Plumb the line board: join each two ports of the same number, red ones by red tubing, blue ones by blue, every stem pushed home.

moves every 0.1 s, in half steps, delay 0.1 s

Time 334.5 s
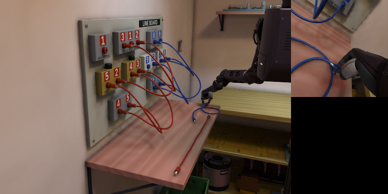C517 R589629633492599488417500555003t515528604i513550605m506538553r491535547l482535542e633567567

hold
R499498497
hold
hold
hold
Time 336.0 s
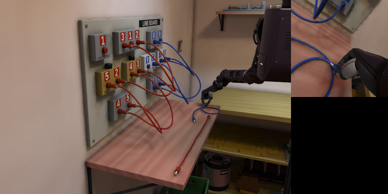C517 R589629633492599488417500555003t515528604i513550605m506538553r491535547l482535542e633567567

hold
hold
R498498499
R490498508
R481500518
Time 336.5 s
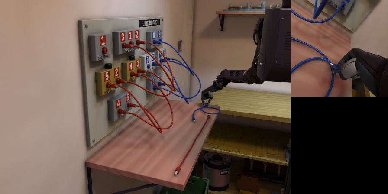C517 R589629633492599488417500555003t515528604i513550605m506538553r491535547l482535542e633567567

R472504527504502498500
R471508529508502496500
R477508521514500490500
R482506512519500486500
R492504502524500482500
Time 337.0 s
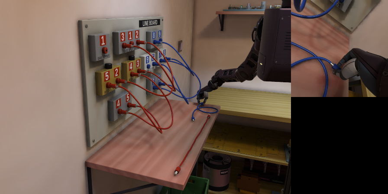C517 R583630640495600493417500556003t515528604i513550605m506538553r491535547l482535542e623564571

R496502495529500481500
R497500491533500479500
R495500489533500479500t504526488i505476488r500501500
R494500491533500479500
R494502494533500479500
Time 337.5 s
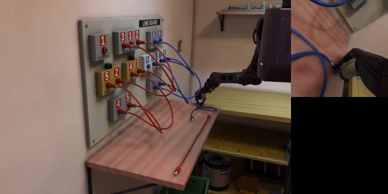C517 R582631640513597518417500556003t515528604i513549605m506538553r491535547l482535542e629569566

R494502494533500479500
R496502492532500478500
R494502494532500478500
R496504495530500479500
R496504495527500482500
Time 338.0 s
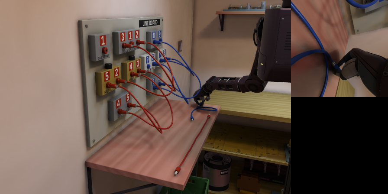C517 R582631640530584545417500556003t515528604i513549605m506538553r491536547l482535542e628576557

R496504495520500484500
R498502496511500491500
R499502497505500496500
hold
hold
